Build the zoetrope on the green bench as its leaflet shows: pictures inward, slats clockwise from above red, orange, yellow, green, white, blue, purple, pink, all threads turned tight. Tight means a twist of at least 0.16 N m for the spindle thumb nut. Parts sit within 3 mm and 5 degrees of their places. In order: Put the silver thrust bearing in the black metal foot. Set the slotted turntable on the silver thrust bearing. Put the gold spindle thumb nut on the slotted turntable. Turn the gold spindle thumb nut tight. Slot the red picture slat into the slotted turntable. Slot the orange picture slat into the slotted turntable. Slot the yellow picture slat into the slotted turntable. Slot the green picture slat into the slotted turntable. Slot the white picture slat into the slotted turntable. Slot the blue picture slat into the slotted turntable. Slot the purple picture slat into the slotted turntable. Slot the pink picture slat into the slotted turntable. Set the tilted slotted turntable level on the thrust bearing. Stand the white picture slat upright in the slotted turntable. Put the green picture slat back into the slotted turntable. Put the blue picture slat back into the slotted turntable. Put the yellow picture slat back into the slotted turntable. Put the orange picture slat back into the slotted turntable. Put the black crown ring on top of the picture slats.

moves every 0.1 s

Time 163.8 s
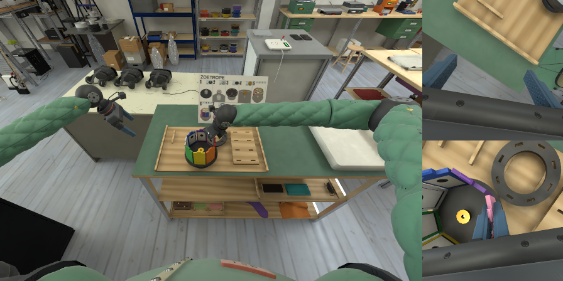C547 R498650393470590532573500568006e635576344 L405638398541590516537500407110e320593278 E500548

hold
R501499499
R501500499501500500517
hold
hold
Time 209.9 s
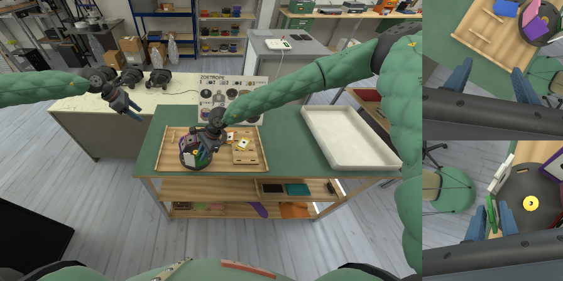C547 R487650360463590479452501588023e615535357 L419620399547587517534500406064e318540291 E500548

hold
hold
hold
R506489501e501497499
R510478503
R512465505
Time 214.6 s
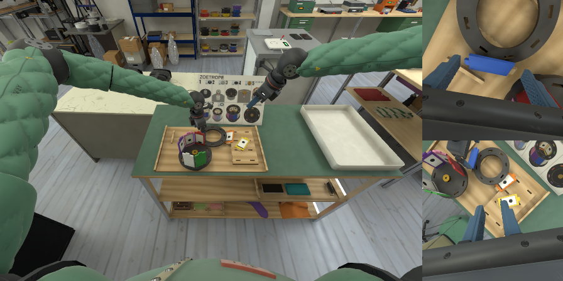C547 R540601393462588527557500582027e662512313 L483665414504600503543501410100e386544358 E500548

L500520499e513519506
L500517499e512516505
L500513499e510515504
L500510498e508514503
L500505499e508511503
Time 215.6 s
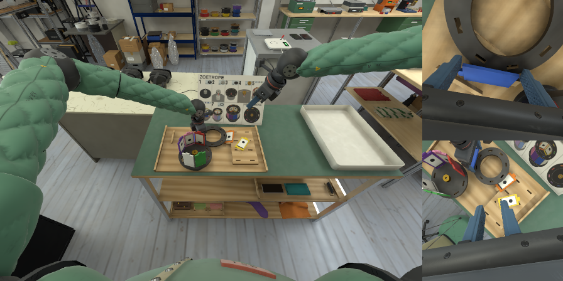C548 R540601393462588527557500582027e662512313 L484675414504600503543500410089e389550359 E500548

L499498499500500500460
L499498499500500500490
L499498499500500500490
L499498499500500500490
hold
hold
L499499498
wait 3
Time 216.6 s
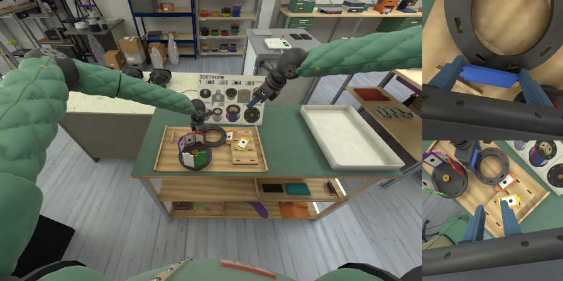C548 R540601393462588527557500582027e662512313 L484675414504600502543500410089e389550359 E500548

L499493501
L499487503
L499482506
L500480508
L500474510500501500500
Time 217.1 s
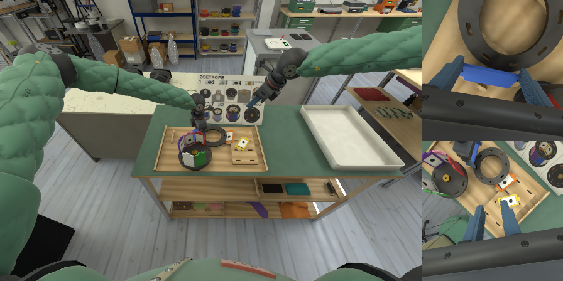C548 R540601393462588527557500582027e662512313 L484668417504600502543500410089e388547359 E500548

L500467509501503500500
L501456506501506500500e502482500
L503447503502508500500e501477499
L504440502502510501500e501473498
L503442501502511501500e500475497
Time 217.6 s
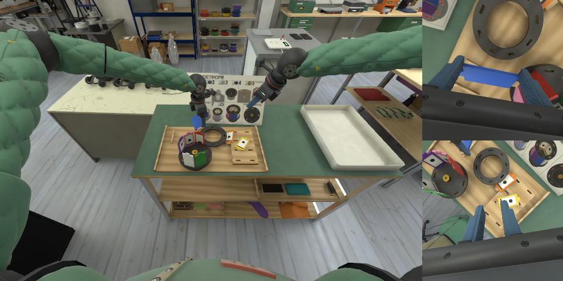C548 R540601393462588527557500582027e662512313 L486644420504600505531503405089e386534357 E500548

L503448498503513501500
R498499500499501500500 L503458495505516501500
R496498502494506499500 L503468492506518502500
R495497503488510498500 L503474490507519501500
R493497505483514497500 L503479489508520500500
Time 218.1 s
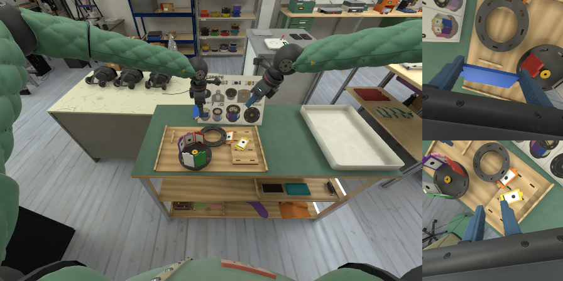C547 R539601394465592520565508575027e659510316 L487625417505599514501514401089e382523354 E500548

R492496505480516498500 L503481487509522500500e493493495
R491495505479516500500 L504484485509522499500e493494495
R492494505479516501500 L505485485509522498500
R492495505480516503500e480505522 L505488485508521498500
R491495505480517504500 L505489484508522497500
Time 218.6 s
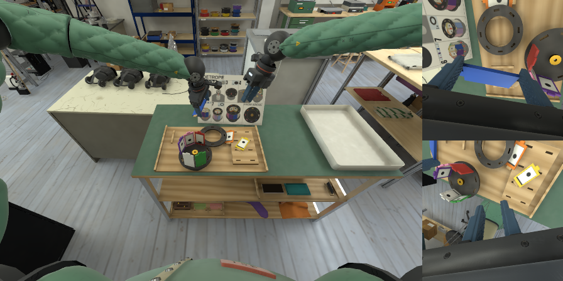C548 R535599398466594495583532546027e651508325 L491618411515596526464529412089e376518349 E500548

R490494506480516506500 L505489484508522496500
R489493506480516508500 L505489484508522496500
R488494507482516509500 L506490484507522495500e485506493
R487494507483517510500 L506490482507522494500
R486494507483517512500 L505489482507521494500
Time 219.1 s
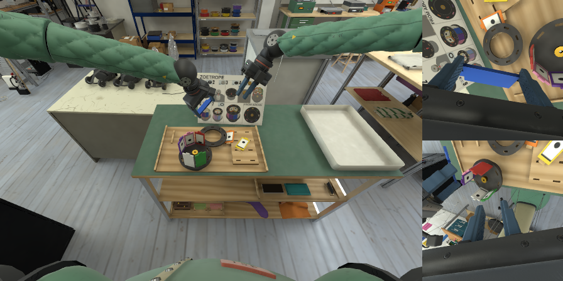C548 R529597402448582477584554506027e648515330 L494614402534590529436544437089e366519343 E500548

R484494506484516513500 L506489482506522493500
R481495507486515514500 L506490482505522493500
R478497505488514513500 L506490482505522492500
R472503503491512511500 L505491483504520492500e487516494
R467507499494509508500 L504491485503516493500
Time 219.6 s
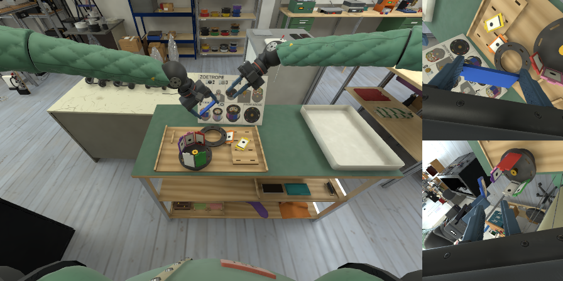C548 R518596405426563476568569473027e649527333 L497609394554582520425557468089e356525338 E500548

R468509496497505505500e482513518 L502494491502510496500
R475508495e483509516
R486504496 L500499498
hold
hold
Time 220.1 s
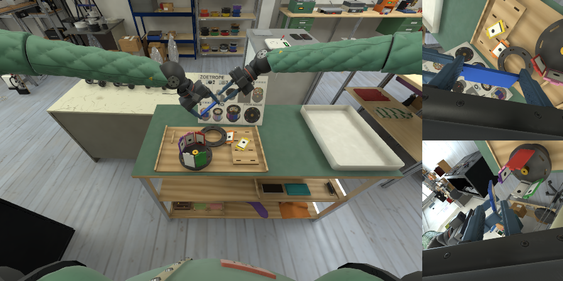C548 R510600404424561477565570470027e645530337 L498608393557580518424560473089e355526337 E500548

R501498498
hold
hold
hold
L500499498
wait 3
R495502497500500500496
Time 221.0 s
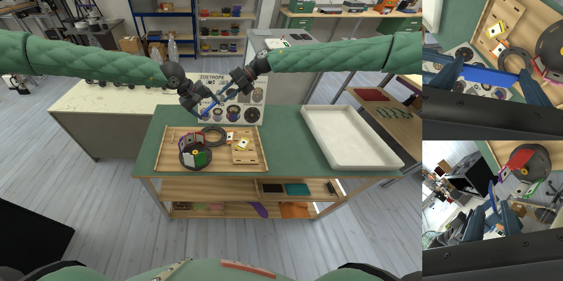C548 R510600404424561477565570470027e645530337 L498608393557580518424559473089e355526337 E500548

R490506495
R486509494
R486510495
R485510494
R486510494
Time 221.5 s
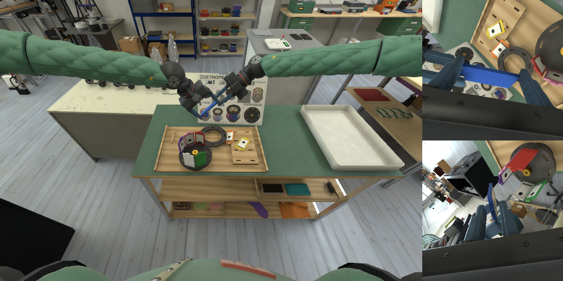C548 R504605402424561477565570470023e642532340 L498608393557580518424559473089e355526337 E500548

R487508494 L500499498
R490507495
R493503496
hold
hold
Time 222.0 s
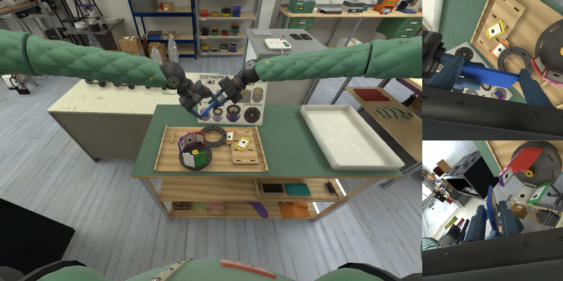C548 R499608400424561477565570470023e639533342 L498609393557580518424559473089e355526337 E500548

R501499499501500500478
hold
hold
hold
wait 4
R501498498
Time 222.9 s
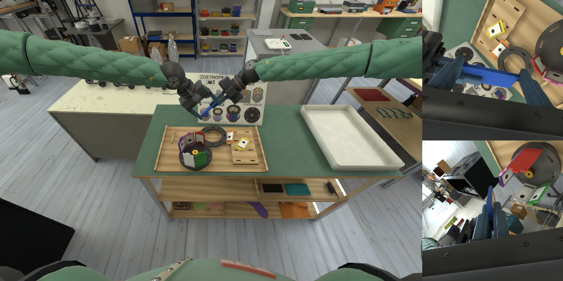C548 R499608400424561478565570470006e639533342 L498609393557580518424560473089e355526337 E500548

hold
hold
R501498499500500500500
hold
L500499499500500500517
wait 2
R500498498
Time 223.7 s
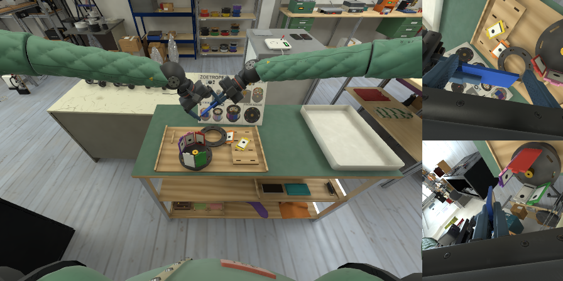C548 R500608400424561478565570470006e639533342 L498609393557580518424560473106e355527337 E500548

L499497498
L494490496
L487481494
L476471493499498501500
L467467492497495502460e478490478
